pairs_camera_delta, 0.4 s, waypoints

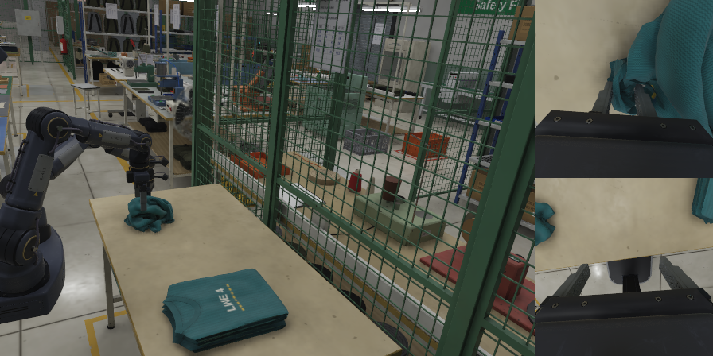R -460 81 1480, -8 93 35, 43 35 -83, 110. L -592 128 2016, -7 93 35, 4 35 -93, 34. Base. Camera 904, 8 -93 -35

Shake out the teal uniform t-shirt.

R: position x=+0 y=+0 z=+0 rotation rx=+0.1 ry=+0.0 rz=+0.0 | L: position x=+0 y=+2 z=+2 rotation rx=-0.2 ry=-0.4 rz=+0.2 grip=-12
